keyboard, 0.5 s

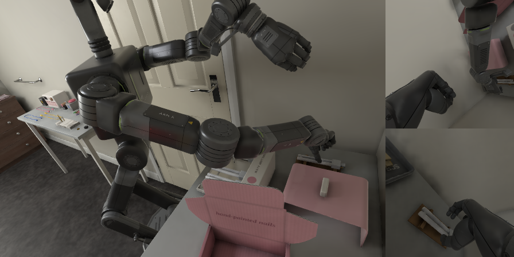R 351 591 593, 26 96 -6, 51 -8 86, 47, tips 15 16 124, 24 78 125, 6 78 125, -10 40 66, -21 39 59. L 221 212 537, 68 66 32, -18 -27 95, 0, tips 10 -43 121, 21 -48 125, 3 -51 126, -12 -51 122, -27 -53 110. Base. Camera 1431, -12 54 84, 98 22 0

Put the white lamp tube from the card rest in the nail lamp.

R> d1 f9 s1 x6 thumb 0 5 0 index 0 -5 0 middle 0 -5 0
